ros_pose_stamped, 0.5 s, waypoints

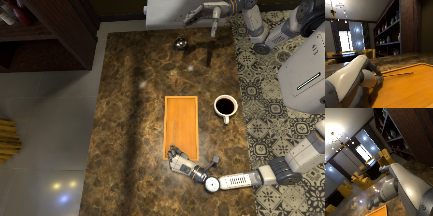R 432 -190 1208, 50 85 -17, 87 -48 13, 96, tips 15 -12 123, 21 106 124, 4 106 125, -13 107 122, -28 104 102. L 543 230 930, 41 -68 -61, -82 2 -57, 0, tips 15 -39 124, 17 -52 126, 6 -45 63, -10 -43 56, -22 -42 51. Camera 503 318 1739, 11 -33 -94, -99 -3 -10
right_pose: {position: {x: 0.4315, y: -0.1904, z: 1.2079}, orientation: {x: -0.637, y: -0.424, z: -0.578, w: 0.283}}
right_gripper: {position: 0.0960}
right_thumb: {thumb_x: 0.0149, thumb_y: -0.0120, thumb_z: 0.1231}
right_index: {index_x: 0.0211, index_y: 0.1056, index_z: 0.1242}
right_middle: {middle_x: 0.0039, middle_y: 0.1063, middle_z: 0.1253}
right_ring: {ring_x: -0.0126, ring_y: 0.1067, ring_z: 0.1216}
right_little: {little_x: -0.0281, little_y: 0.1043, little_z: 0.1022}
left_pose: {position: {x: 0.5425, y: 0.2298, z: 0.9298}, orientation: {x: 0.547, y: -0.712, z: 0.437, w: 0.051}}
left_gripper: {position: 0.0000}
left_thumb: {thumb_x: 0.0151, thumb_y: -0.0394, thumb_z: 0.1244}
left_index: {index_x: 0.0165, index_y: -0.0517, index_z: 0.1257}
left_middle: {middle_x: 0.0063, middle_y: -0.0454, middle_z: 0.0628}
left_ring: {ring_x: -0.0098, ring_y: -0.0430, ring_z: 0.0555}
left_little: {little_x: -0.0219, little_y: -0.0415, little_z: 0.0506}

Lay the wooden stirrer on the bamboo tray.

right_pose: {position: {x: 0.4315, y: -0.1903, z: 1.2079}, orientation: {x: -0.637, y: -0.424, z: -0.578, w: 0.283}}
left_pose: {position: {x: 0.5426, y: 0.2301, z: 0.9298}, orientation: {x: 0.548, y: -0.712, z: 0.437, w: 0.051}}
left_gripper: {position: 0.0095}
left_thumb: {thumb_x: 0.0153, thumb_y: -0.0280, thumb_z: 0.1240}
left_index: {index_x: 0.0155, index_y: -0.0621, index_z: 0.1247}
left_middle: {middle_x: 0.0063, middle_y: -0.0445, middle_z: 0.0669}
left_ring: {ring_x: -0.0098, ring_y: -0.0420, ring_z: 0.0585}
left_little: {little_x: -0.0219, little_y: -0.0406, little_z: 0.0536}
